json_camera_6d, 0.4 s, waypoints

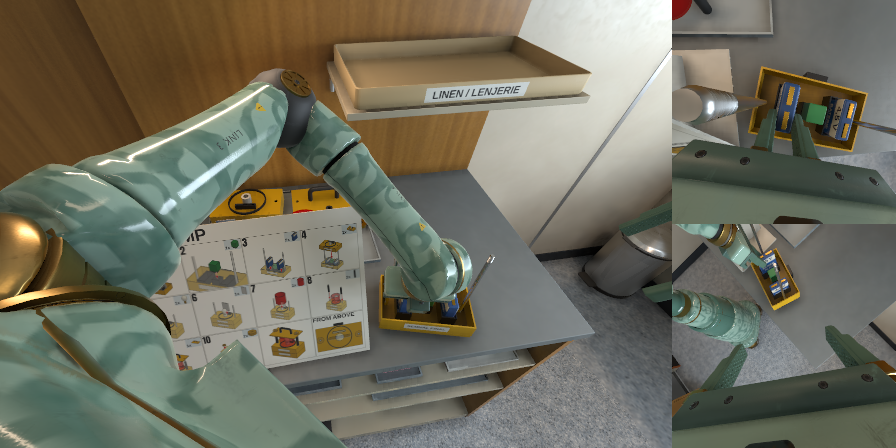R 427 46 412, -47 47 75, 36 -67 65, 110. L 144 140 597, 5 38 92, 99 7 -8, 21. Base. Head 39 46. Camera 618, 0 -69 -72
{"right": {"position": [0.427, 0.046, 0.412], "rotation": [-0.809, -0.571, -0.142, 0.359, -0.670, 0.650], "gripper": 0.110}, "left": {"position": [0.144, 0.140, 0.597], "rotation": [0.091, -0.922, 0.376, 0.995, 0.066, -0.077], "gripper": 0.021}, "base": [0.000, 0.000, 0.000], "head": [0.680, 0.802]}

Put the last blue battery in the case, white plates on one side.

{"right": {"position": [0.426, 0.046, 0.412], "rotation": [-0.809, -0.571, -0.142, 0.359, -0.670, 0.650], "gripper": 0.110}, "left": {"position": [0.143, 0.146, 0.604], "rotation": [0.091, -0.924, 0.372, 0.995, 0.070, -0.070], "gripper": 0.000}, "base": [0.000, 0.000, -0.001], "head": [0.678, 0.802]}
